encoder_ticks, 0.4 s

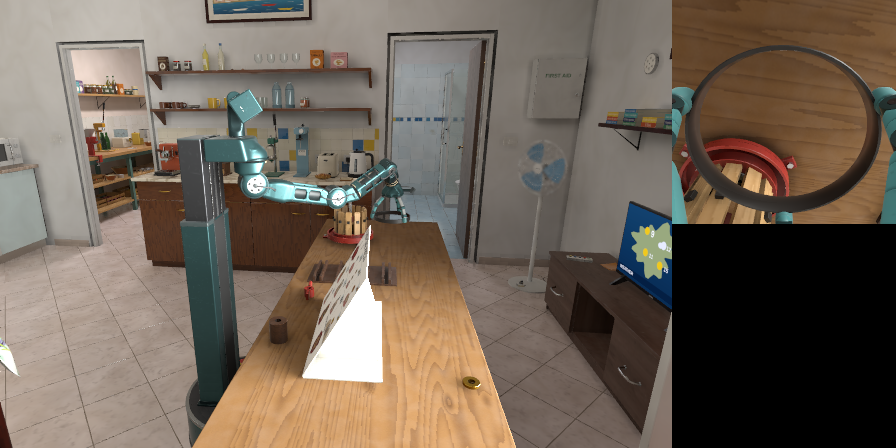R joints -24 71 52 25 -90 147, 632 302 140, 0 0 -100, -42 -91 0, 148, tips 0 -89 149, 77 45 150, -77 44 149. Torso joints 548. Base. Camera 530 -1554 635, -8 96 -28, 100 8 0
1770,2851,2635,2329,1026,3715,148,0,-89,149,77,45,150,-77,44,149,548,0,0,2048

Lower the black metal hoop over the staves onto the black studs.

1739,2879,2601,2337,1026,3701,147,0,-72,154,53,30,157,-55,30,156,548,0,0,2048
